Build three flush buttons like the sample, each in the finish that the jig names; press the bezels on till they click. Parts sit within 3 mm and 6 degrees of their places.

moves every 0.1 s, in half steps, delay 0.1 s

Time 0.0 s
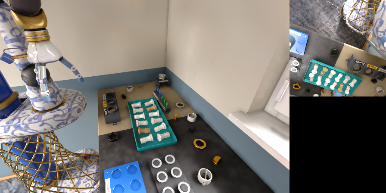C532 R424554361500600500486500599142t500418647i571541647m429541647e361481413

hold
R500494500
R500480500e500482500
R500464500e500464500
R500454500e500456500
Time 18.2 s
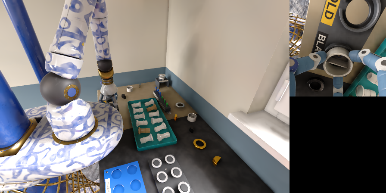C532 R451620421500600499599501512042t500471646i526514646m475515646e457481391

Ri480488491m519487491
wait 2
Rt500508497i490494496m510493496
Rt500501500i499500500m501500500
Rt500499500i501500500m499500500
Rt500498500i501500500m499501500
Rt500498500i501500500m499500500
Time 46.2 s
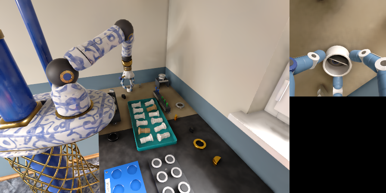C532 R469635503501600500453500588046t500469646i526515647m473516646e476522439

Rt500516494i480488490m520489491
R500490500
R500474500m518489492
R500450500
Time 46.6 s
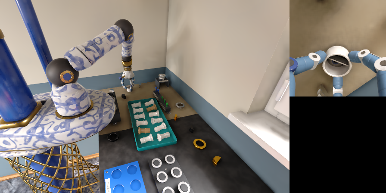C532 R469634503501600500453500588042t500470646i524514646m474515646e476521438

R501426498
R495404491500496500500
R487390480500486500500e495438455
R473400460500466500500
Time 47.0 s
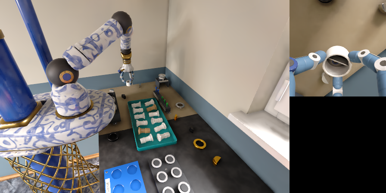C532 R469619503501600500452500588042t500470646i524514646m474515646e474511433

R456422436497444501500
R441452420497430501500
R437478411497422501500
R436494408497420501500
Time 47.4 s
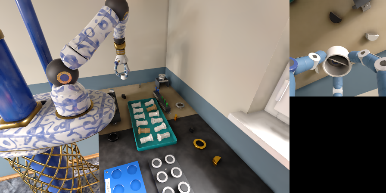C532 R460601491500600501424500565042t500470646i524514646m474515646e473497420

R435502410497420501500e504476451
R439508416497424501500e507484459
R448512425499434502500e506490470
R456520440499448502500e506496483
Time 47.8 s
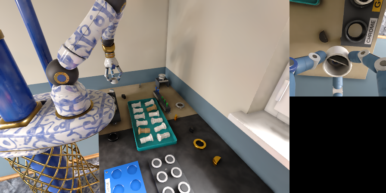C532 R446601472500600501401500511042t500470646i524514646m474515646e473491409

R470528461499464502500
R484526479499480502500
R493516492
R499508497
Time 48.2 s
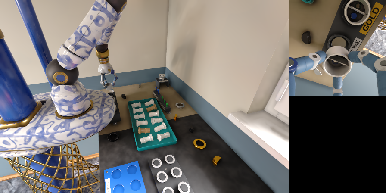C532 R439606462499600501402500482042t500470646i524514646m474515646e473491408

hold
hold
hold
R500518500
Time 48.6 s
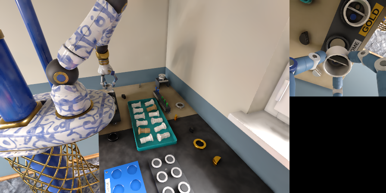C532 R439607462499600501402499482042t500470646i524514646m474515646e474492409

R498538499499500497500
R500544500
R501542498501500498500t500516494i482488491
R501532498
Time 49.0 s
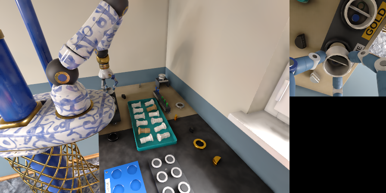C532 R439615462501600500402501482042t500470646i524514646m474515646e474494414

R498522499
R497514501
R500508500
R500504500
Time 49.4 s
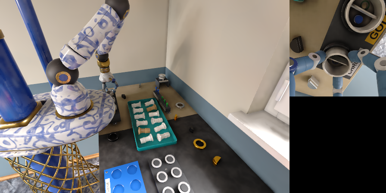C532 R439620462501600501402501482042t500470646i525513646m475515646e474497418

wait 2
Rt500512496i486491494m514491494
Rt500504499i495497499m505497499
Rt500499500i501500500m499500500
Rt500499500i501501500m499501500
Rt500499500i501501500m498501500
Rt500498500i501501500m498501500
Rt500495500i505503500m496502500
Rt500495500i506504500
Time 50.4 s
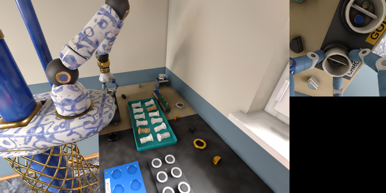C532 R439620462501600501402501482047t500467646i527515646m472516646e475497418

Rt500497500i504503500m497502500
hold
hold
hold
R500482500t500505500i495498500m504498500
